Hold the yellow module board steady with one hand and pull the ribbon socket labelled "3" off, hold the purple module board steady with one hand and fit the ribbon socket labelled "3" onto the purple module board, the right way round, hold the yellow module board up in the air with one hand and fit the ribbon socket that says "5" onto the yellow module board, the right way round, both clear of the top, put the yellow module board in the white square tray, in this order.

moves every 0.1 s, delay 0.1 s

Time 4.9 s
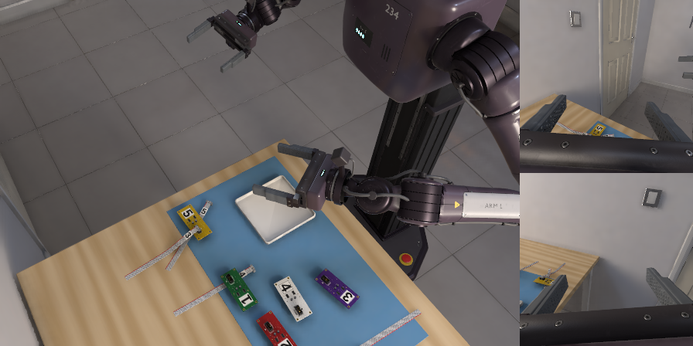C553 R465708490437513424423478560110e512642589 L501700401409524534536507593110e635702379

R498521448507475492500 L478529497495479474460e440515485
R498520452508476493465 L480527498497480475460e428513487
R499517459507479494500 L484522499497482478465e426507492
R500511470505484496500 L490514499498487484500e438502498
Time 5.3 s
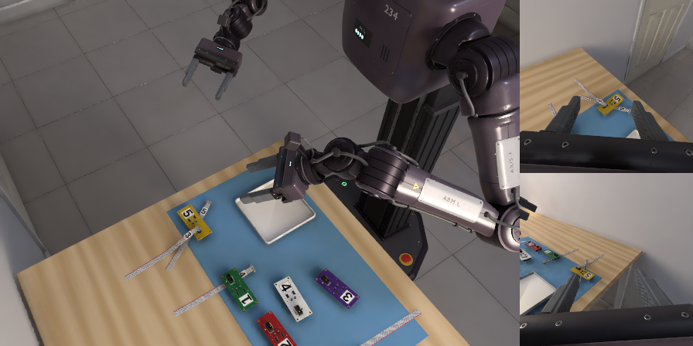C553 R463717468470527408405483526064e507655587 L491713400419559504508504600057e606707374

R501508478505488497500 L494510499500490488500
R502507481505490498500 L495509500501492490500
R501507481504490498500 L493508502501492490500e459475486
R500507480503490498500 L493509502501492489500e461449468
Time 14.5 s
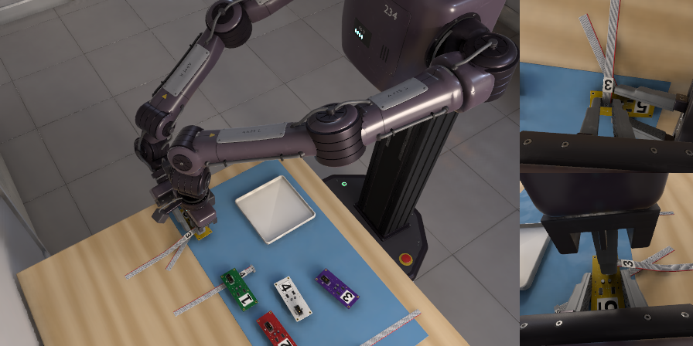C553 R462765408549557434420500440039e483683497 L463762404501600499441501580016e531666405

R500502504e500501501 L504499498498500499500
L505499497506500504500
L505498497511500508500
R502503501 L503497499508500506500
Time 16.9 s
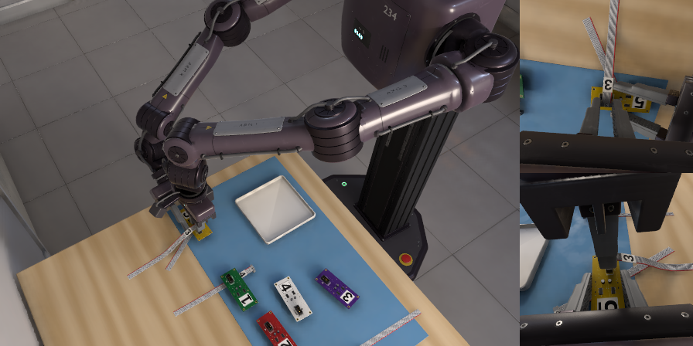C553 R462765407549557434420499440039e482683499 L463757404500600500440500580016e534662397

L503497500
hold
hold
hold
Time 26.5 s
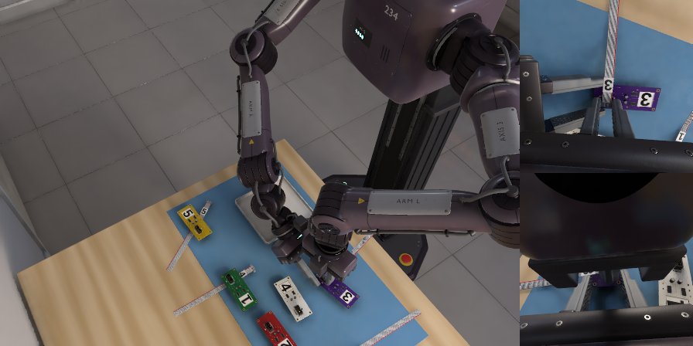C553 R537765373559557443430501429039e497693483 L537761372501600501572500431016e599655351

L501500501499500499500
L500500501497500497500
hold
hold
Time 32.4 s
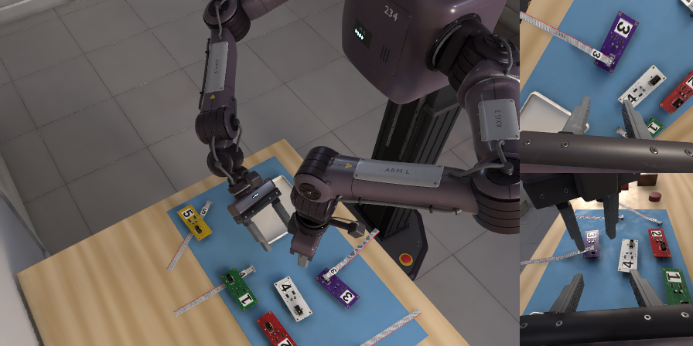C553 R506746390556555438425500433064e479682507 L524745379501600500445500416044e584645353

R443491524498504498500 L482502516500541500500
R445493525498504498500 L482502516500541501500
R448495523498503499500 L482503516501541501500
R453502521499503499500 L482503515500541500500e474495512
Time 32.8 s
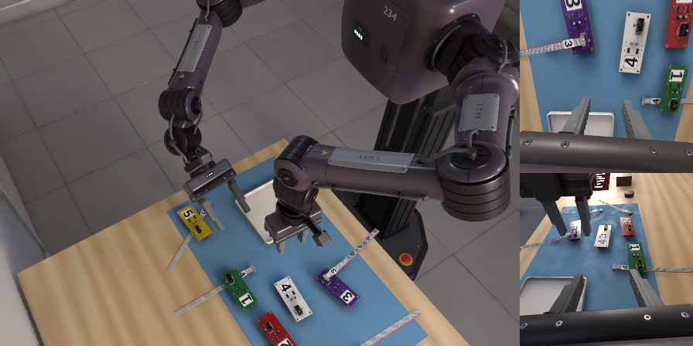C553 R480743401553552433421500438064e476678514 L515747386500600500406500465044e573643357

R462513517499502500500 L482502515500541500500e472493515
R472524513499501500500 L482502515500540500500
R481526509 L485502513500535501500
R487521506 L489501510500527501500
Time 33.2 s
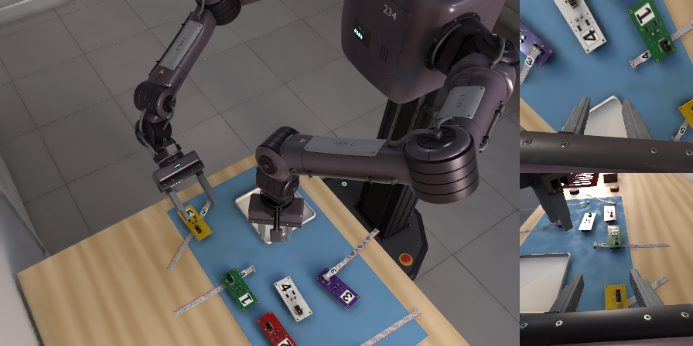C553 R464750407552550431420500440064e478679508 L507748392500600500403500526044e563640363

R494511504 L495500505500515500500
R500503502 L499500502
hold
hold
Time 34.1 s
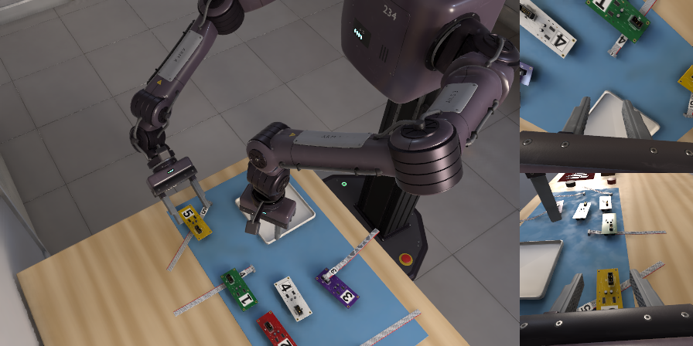C553 R462755408552551431420500440064e479680506 L505748394500600500410500543044e561640364

L501500500
hold
hold
R503504499500500500490 L497501505
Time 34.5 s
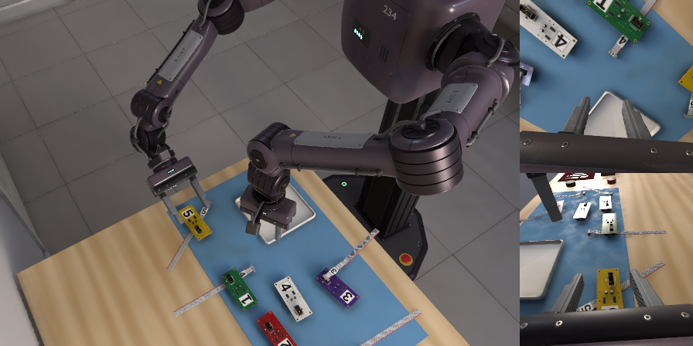C553 R462755408552551431420500440064e479680506 L505749394500600500410500543044e561640364

R505509496 L493503510
R506514495 L489505514
R506516495 L487506516
R506514495 L486507517
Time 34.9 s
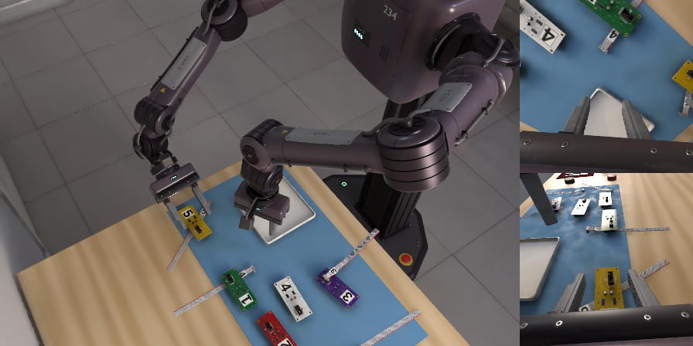C553 R463760406552551431420500440054e480682502 L501751398500600500410500543044e557642367

R505510495 L487506517e483506514
R505507497 L489505515e486504512
R504503498 L492504511e489504510
R503501500 L496502506
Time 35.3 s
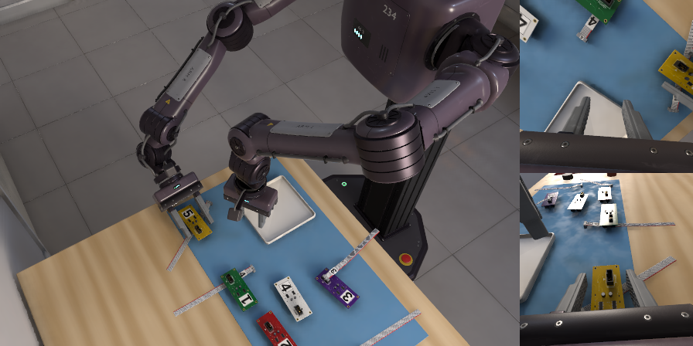C553 R465764404552550431420500440054e484685496 L495754405500600500410500543044e550644372

L499500502
hold
R502498501500501500460
R502498501500500500460
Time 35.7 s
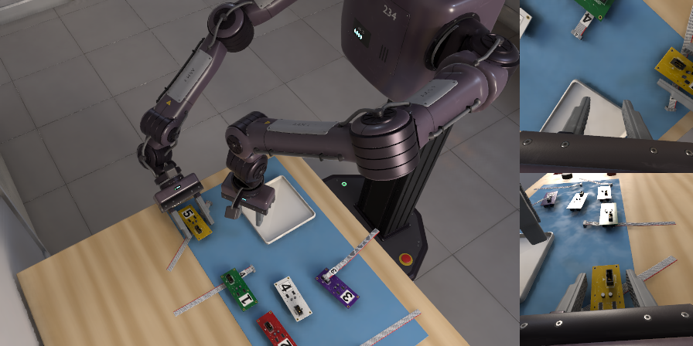C553 R465765404551550431420500440054e484685496 L494754406500600500410500543044e548645374

R502499502500500500460
hold
hold
R502498501500500500460
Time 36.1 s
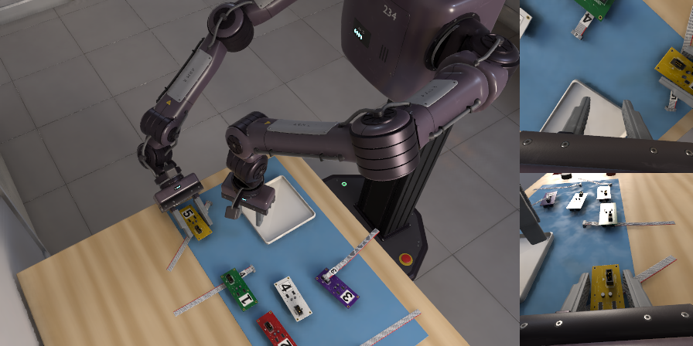C553 R465765404551550431420500440039e484685496 L494754406500600500410500543044e548645374

R502498501500500500490
R502498501500500500490
R502499502500500500490
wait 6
R503498502
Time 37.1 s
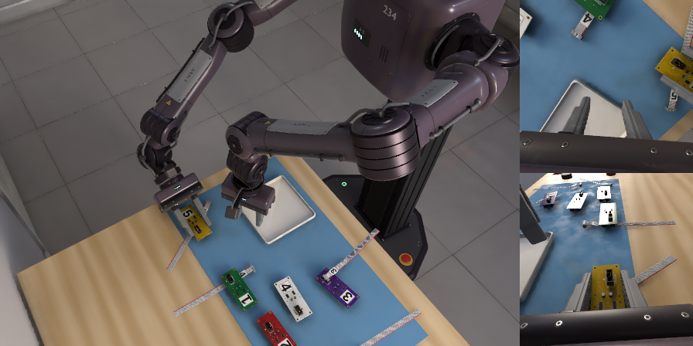C553 R465765404552550431420500440039e484685496 L494754406500600500410500543044e549645374

hold
hold
hold
R501492502
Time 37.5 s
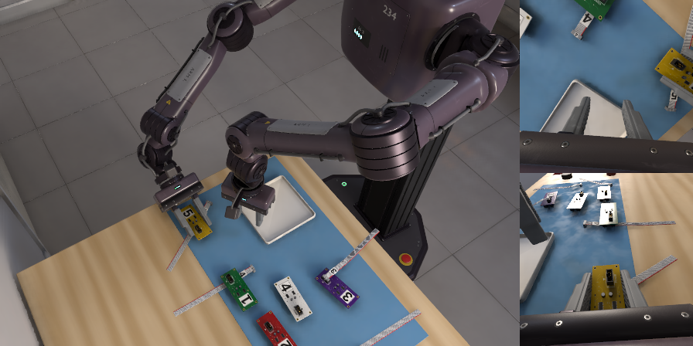C553 R465765404552550431420500440039e484685497 L494754406500600500410500543044e548645374

R500485504
R499476510
R500472517
R507475527
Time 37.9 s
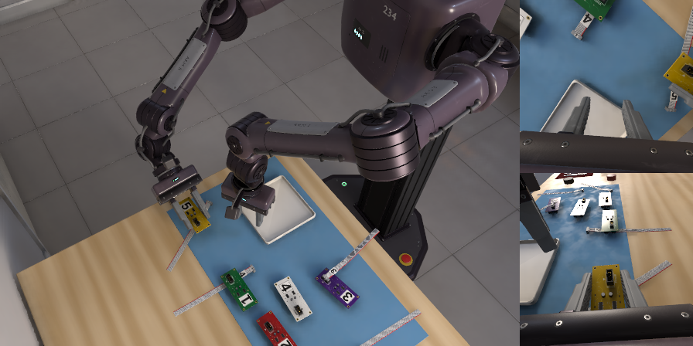C553 R464756408551551431420500441039e479680507 L494754406500600500410500543044e549645374

R517480536e492499551 L500499501
R526487542 L496500505
R531490545 L489502510500500501483
R533492546 L479504517
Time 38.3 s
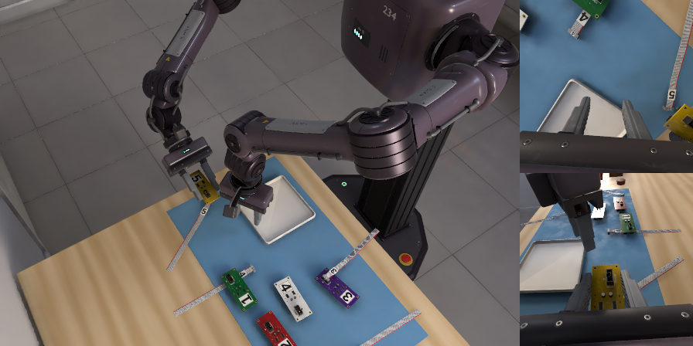C553 R474749425551551431419500441039e477680534 L491754408500600500410500543044e547646376

R532493545 L471506523500499500500
R528494538 L467508527
R522495529 L466508527
R513497515 L470510524501499501500
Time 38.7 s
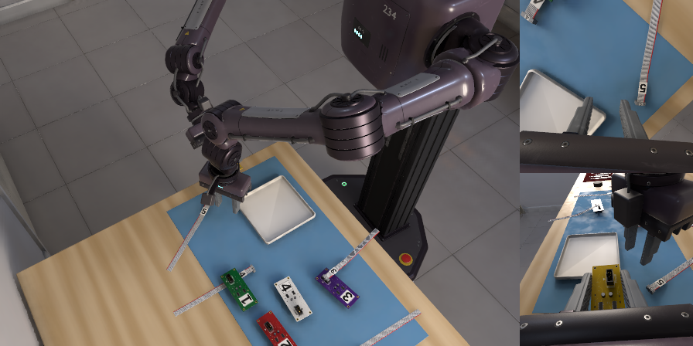C553 R485747443551551431420500441039e482678553 L477758419500600500409500542027e536652391

R505499504500499500500 L476512518
L484512511
L491509507
L497505503
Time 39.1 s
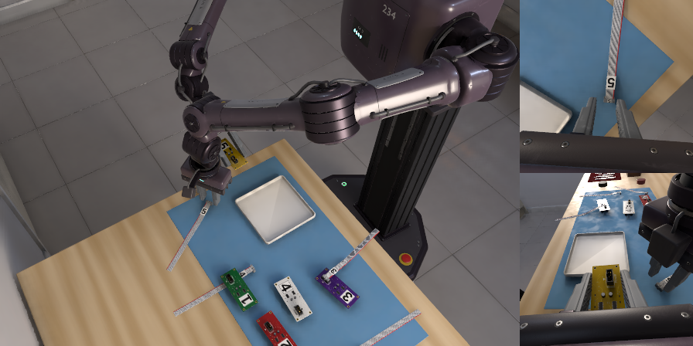C553 R486747443552551431420500440039e482677554 L468763425500600501409500542027e531658402

L501501501
hold
hold
hold
hold
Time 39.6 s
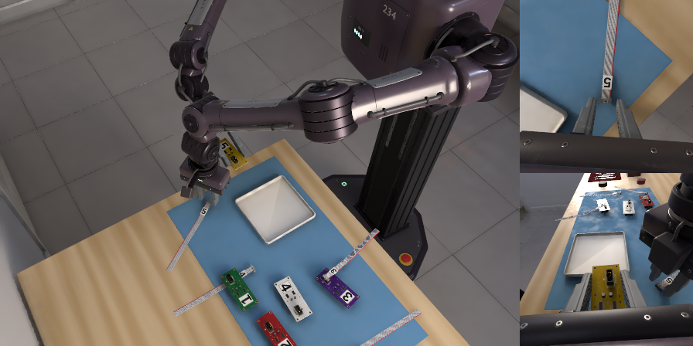C553 R486747444552551431420500440039e482677554 L468764426500600501409499542027e531658402

R501499499 L502499499
R500500498
hold
L502499499
hold
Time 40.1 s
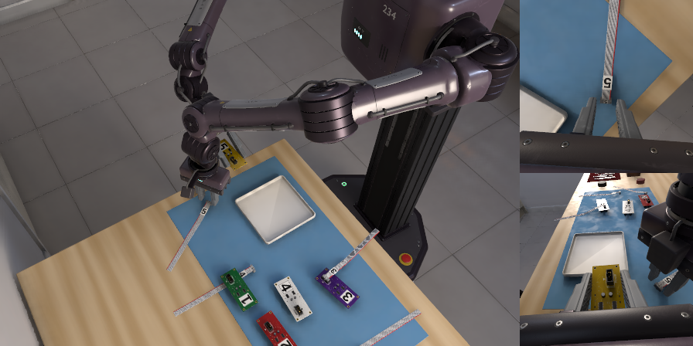C553 R486747443552551431420500440039e482678554 L468764425500600501409499542027e531658402

hold
L502502500
L502504500
L502505500499499500500
L502505500
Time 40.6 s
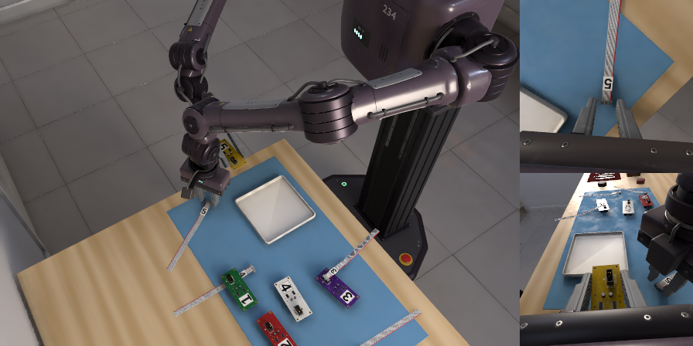C553 R486747443552551431420500440039e482678554 L468765425500600501409499542027e531659402

hold
hold
L502499499500500500473
hold
hold
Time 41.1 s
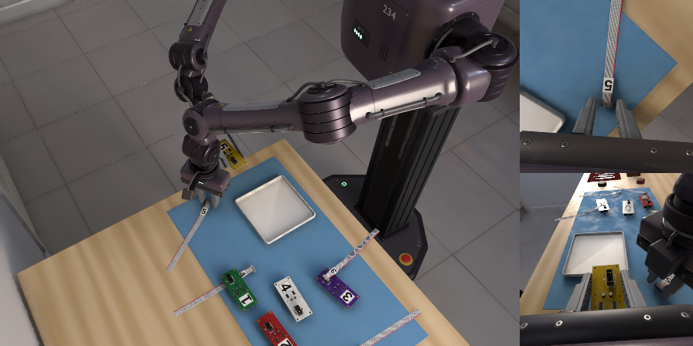C553 R486747443552551431420500440039e482678554 L468766425500600500409500541027e531660403

hold
hold
hold
hold
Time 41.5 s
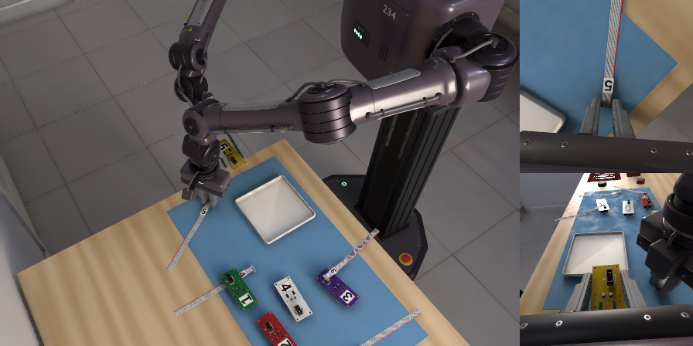C553 R486747443552551431420500440039e482678554 L468766425500600500409500541016e531660403

hold
R502495498 L502492500
R503491495 L503482499
R503486493 L503468497e502477491
R503483492e497497496 L503456496e503470490
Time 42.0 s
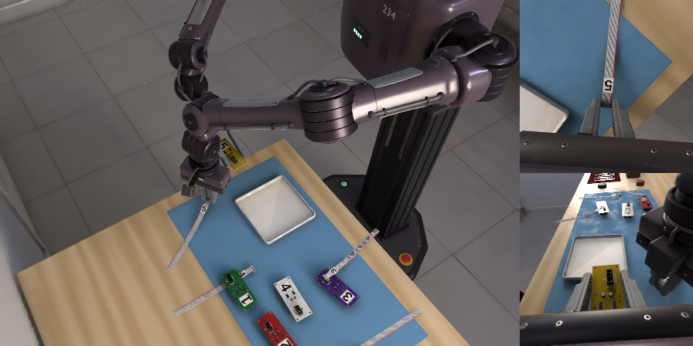C553 R486744441552551431420500440039e482678554 L469759425499600500409500541016e531654400

R504482492 L504447496e505468490
R503481490 L504443495e507468490
R505484491 L505445495e508470493
R503482490 L506444495500501500500e509468495
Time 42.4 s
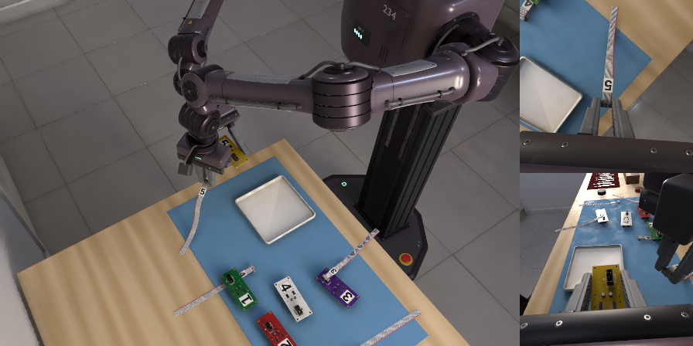C553 R487736437552551431420500440039e481675553 L470735423499600500409499541016e535639395

R503482491 L513448497500506500500
R504481491 L523454499500514500500e517465490
R505481490 L536463501500523499500e523463487
R504482490 L543471503500528499500e526469484
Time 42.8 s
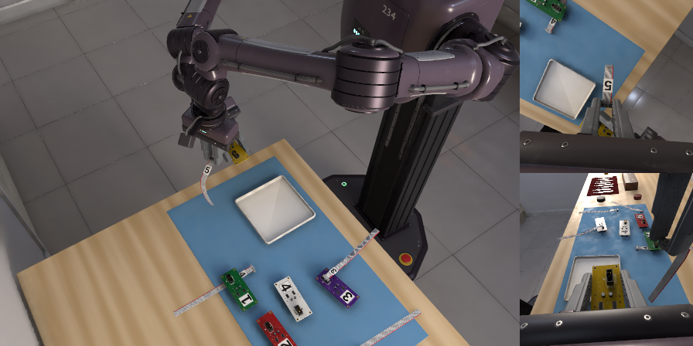C553 R488729434552551431420500440039e480674552 L477716422499600500416499554016e541628391

R503482491 L536483507500525500500e519481488
R503483491 L522494511500519500500e508491497
R502486493 L507504513500511499500
R502489495 L497508512501504499500
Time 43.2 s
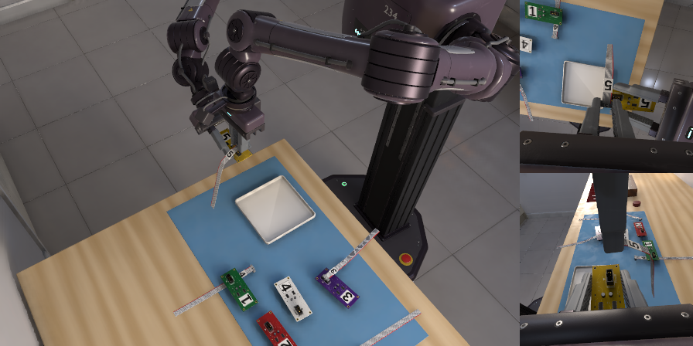C553 R489721430552551431420500440039e479672549 L489711427499600500440500580016e549618387

R501493497 L497506507
R502497498 L500502502
L502500500500500501500
L503499499
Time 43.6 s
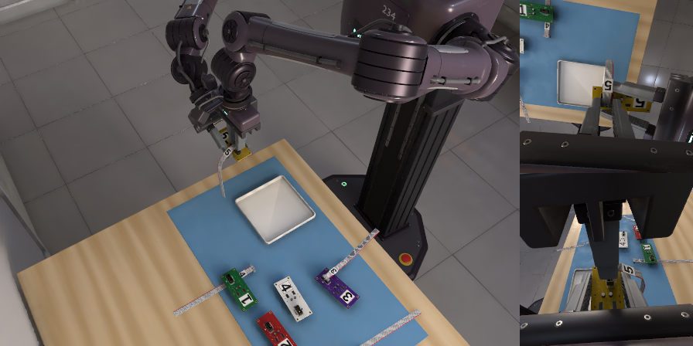C553 R489720429552551431420500440039e478672549 L488713429499600500440499580016e547619388

hold
hold
hold
hold
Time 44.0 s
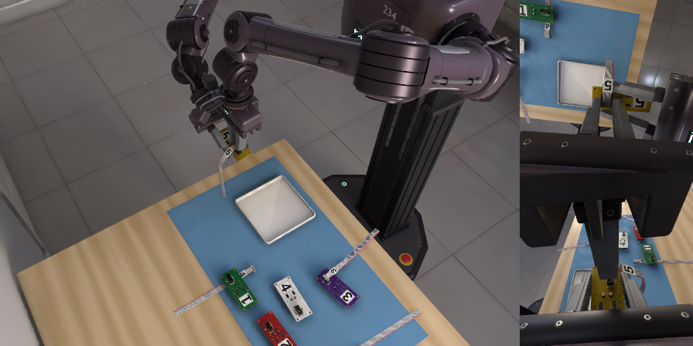C553 R489720429552551431420500440039e478672549 L488713429499600500440499580016e547619388

hold
hold
hold
hold
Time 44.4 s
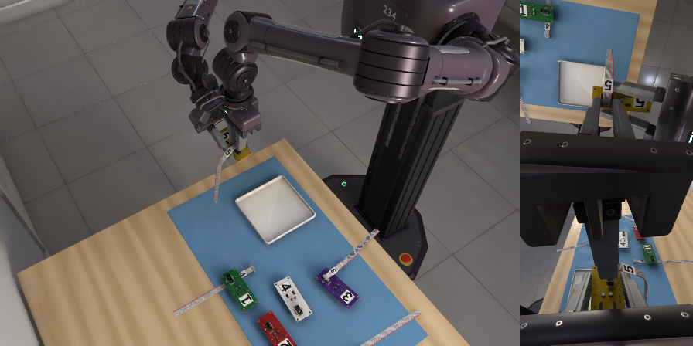C553 R489720429552551431420500440039e478672549 L488713429499600500440499580016e547619388

R501499500 L501501500
L500503500
L501503500499500501500
L501503501
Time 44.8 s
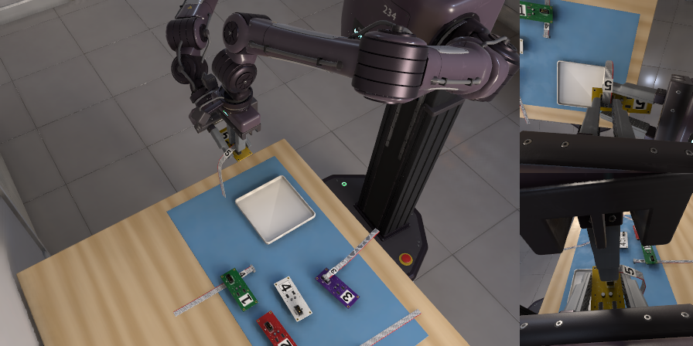C553 R489720429552551431420500440039e478672549 L488714429499600500440499580016e547619388

hold
hold
hold
hold
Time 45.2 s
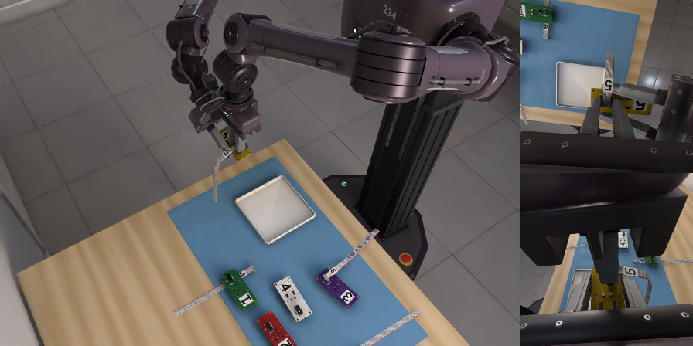C553 R489720429552551431420500440039e478672549 L488714429498600499440500580016e547620388

hold
hold
hold
hold
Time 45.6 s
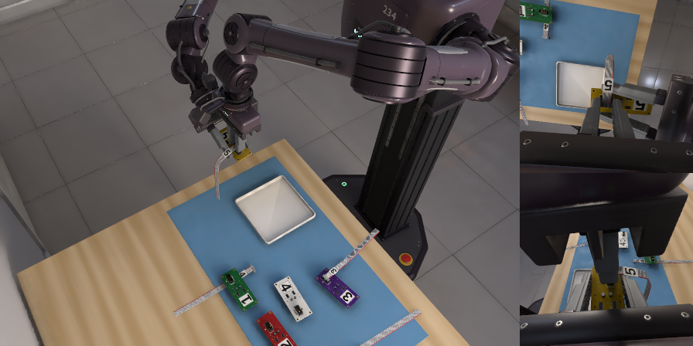C553 R489720429552551431420500440039e478672549 L488714429498600499440500580016e547620388

hold
hold
L502503499
R501498500 L502506499501499500500
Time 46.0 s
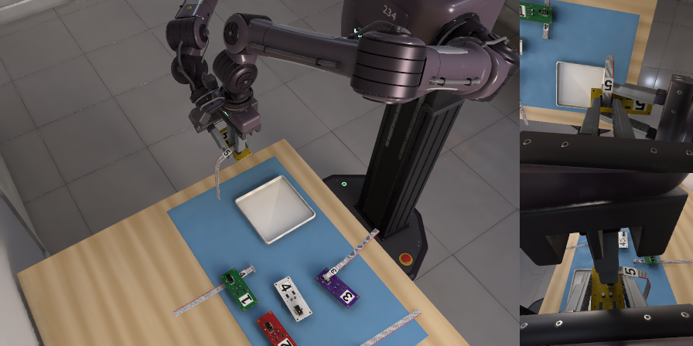C553 R489720429552551431420500440039e478672549 L488715429498600499440500580016e547620388

R501497500 L501506499504499501500
R501496500 L501504499504500502500
L502504499498500498500
R502495500 L502504500492500495500
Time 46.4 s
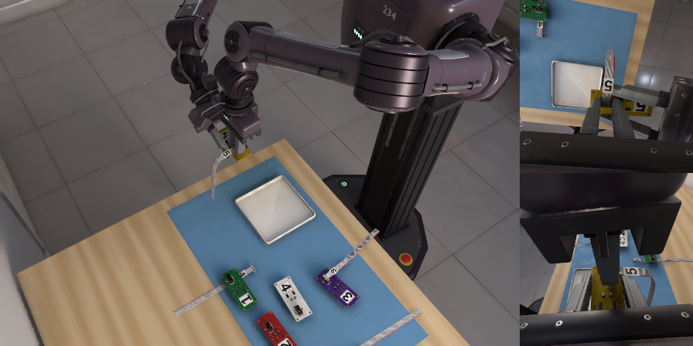C553 R489720429551551431420500440039e478672549 L488716429499600502440498580016e547621387

L501504500498500499500
L502504500506500505500
R503497498 L503503497504500504500
R503498497 L503502497498500499500
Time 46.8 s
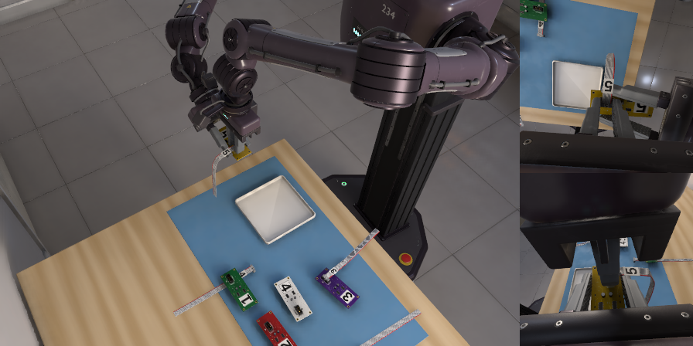C553 R489720429552551431420500440039e478672549 L487716429497600503440496580016e547621386

hold
hold
hold
L502501499
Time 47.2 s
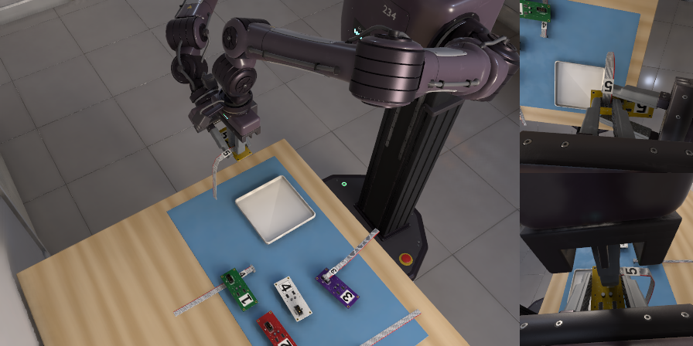C553 R489720429552551431420500440039e478672549 L487716429499600500440499580016e546621387

hold
L502501499500500500510
L502502500500500500508
hold
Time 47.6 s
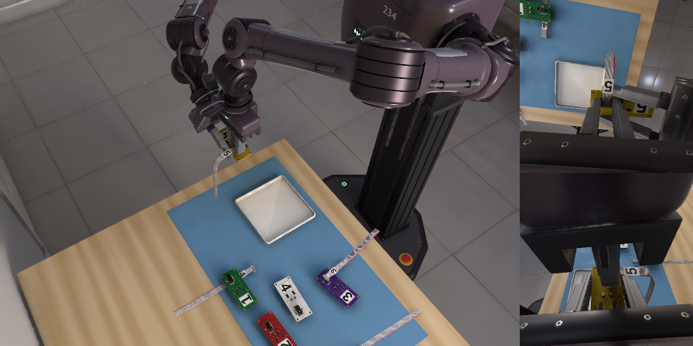C553 R489719429552551431420500440039e478672549 L488716429499600501440499580016e546621387

hold
hold
hold
hold
L502496501
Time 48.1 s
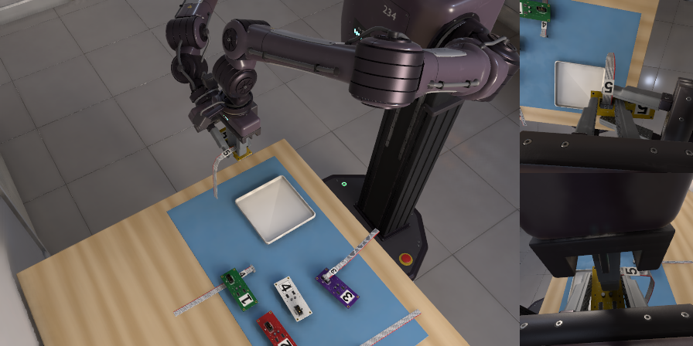C553 R489719429552550431420500440039e478672549 L488717429499600501440499580024e546621387

L503492502499500500500
L504492502
L504497502
L503500501
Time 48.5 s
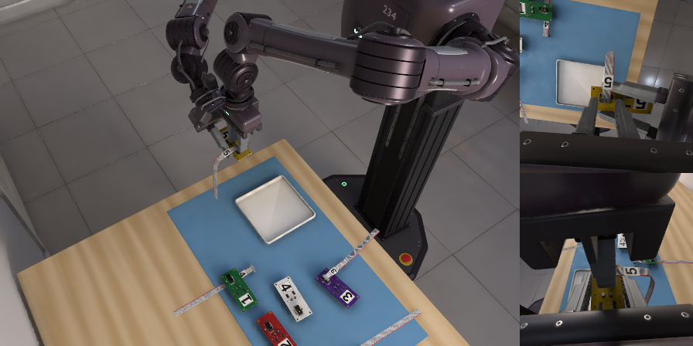C553 R489719429552551431420500440039e478672549 L488714430499600500440500580024e546620388

hold
L502499500500500500485
hold
hold
hold
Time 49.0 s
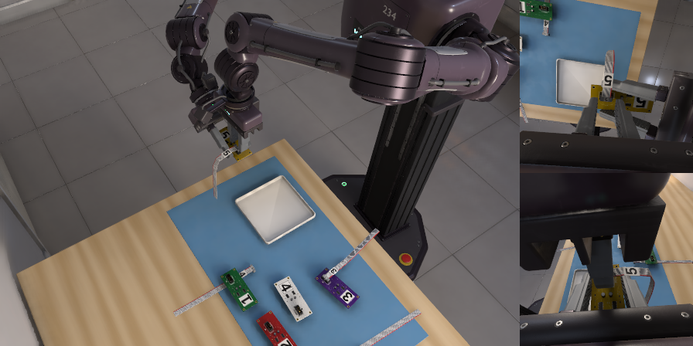C553 R489719429552551431420500440039e478672549 L489714430499600500440500580014e546620388

hold
R501498500 L501503499502500502500
R501497500 L501508499505500504500
L502509499501500500500
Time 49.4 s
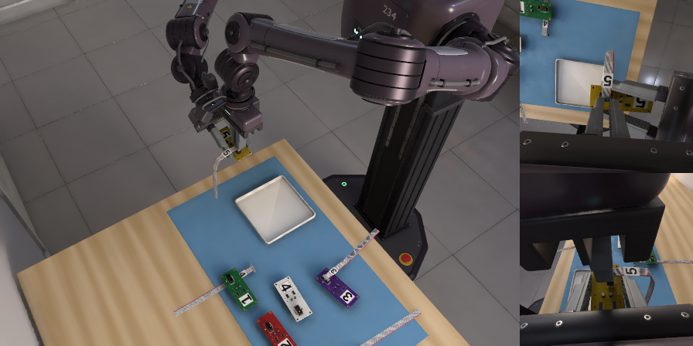C553 R489719429552551431420500440039e478672549 L488715430497600502440497580007e548621385

R502494499 L502507499492500494500
L502506500495500497500
L502506501505500504500
L503507498504500502500
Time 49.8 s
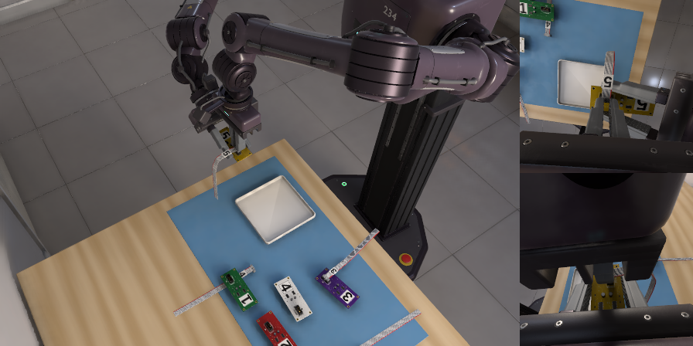C553 R489720430551552432420501440039e478672549 L488716431499600499440500580007e547621386

L503507496495500496500
L502507499495500497500e489499517
R500493502 L501507501503500503500
R501493501 L503507500505500503500
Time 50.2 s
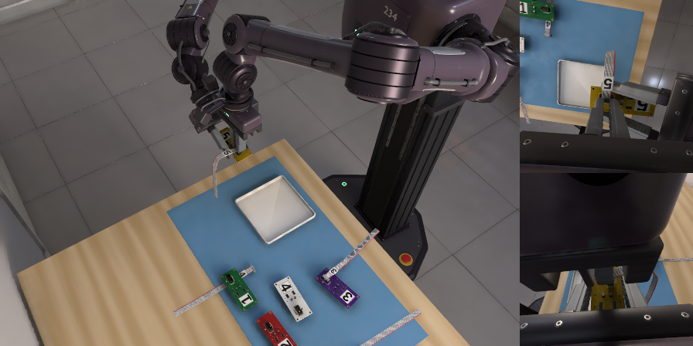C553 R489720429551552432420501440039e478672549 L488716430499600498440501580007e546621388

R502492498 L504507498501500500500
L503507498498500498500
hold
R501495500 L502504500
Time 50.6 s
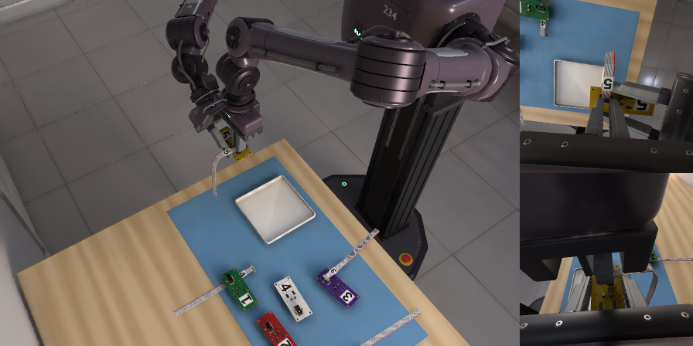C553 R489720429551552432420501440039e478671549 L488716430498600500440499580007e546621388

R502498499 L503499499500500500520
R503500499 L503496500
L503496500
L502496500
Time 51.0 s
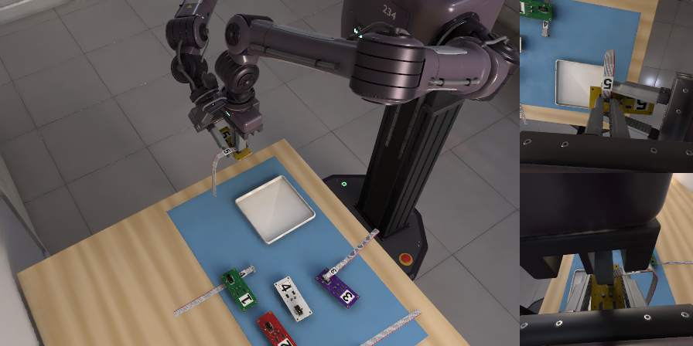C553 R489719429552550431420499440039e478672549 L489715430499600499440500580007e546620388

hold
hold
hold
hold
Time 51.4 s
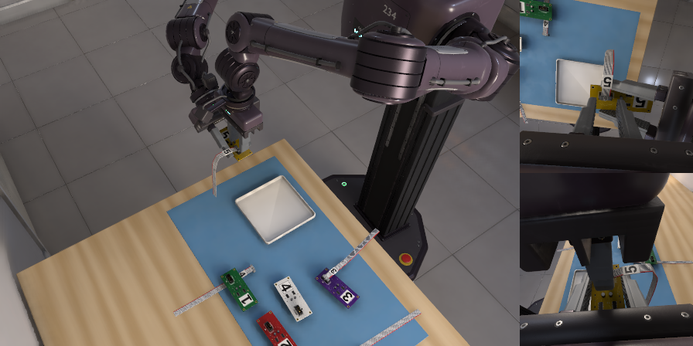C553 R489719429552550431420500440039e478672549 L489714430499600500440500580027e547620388

hold
L507489492500500500503
L513478483499501501533
L516473474497506506500
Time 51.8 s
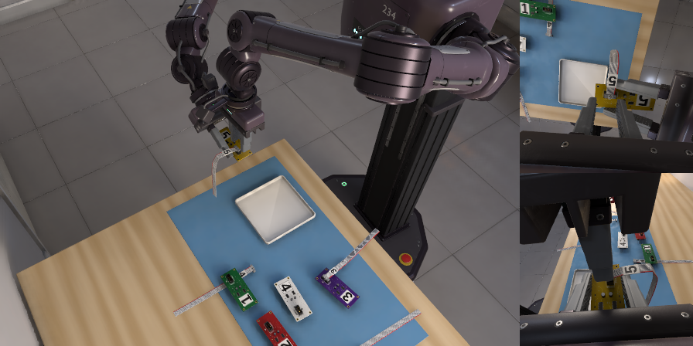C553 R489720429552550431420500440039e478672549 L490711428499600499440500580027e548619387

R503499498 L517474467493511511500
R504500493500503500500 L515477463490517518500
R505500488500506500500 L512482462489521524500e555490468
R507499481500510500500 L511484463490522526500
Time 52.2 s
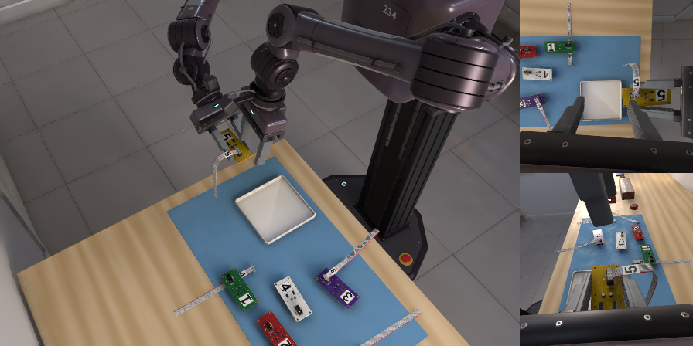C553 R490720426549550429418500443039e479673548 L497700411470595489462498592060e571610372

R509498476500512500500 L511484466492522526500
R510499476500512500500 L510485471495520524500e574527465
R508499479500511500500 L509487476497516521500e571537473
R507500482500510500500 L508487479498515519500e571553478
